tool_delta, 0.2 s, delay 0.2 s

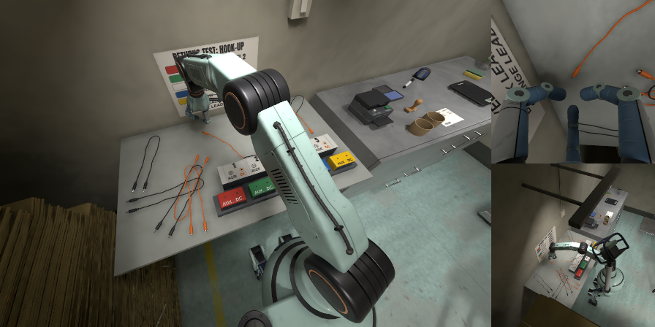R -199 530 579, -9 99 13, -39 9 -92, 24, tips 0 -20 132, 18 10 132, -18 10 133. Base. Camera 1503, 0 85 53, 100 0 0

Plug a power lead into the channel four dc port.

R500505539503503490499i501500500m500500500 B500500500
